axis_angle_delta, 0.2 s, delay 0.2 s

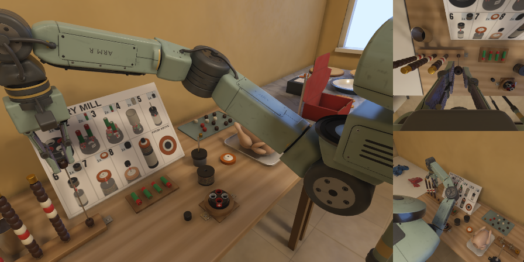R 637 406 239, 9 0 -100, 1 -100 0, 18. Base. Camera 153 421 510, 67 -55 -50, -65 -75 -5

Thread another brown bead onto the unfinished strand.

position: -0.3 0.0 -5.9; rotation: 0.02 -1.00 -0.01 10.4; gripper: 1.4
base: 0.0 0.0 0.0
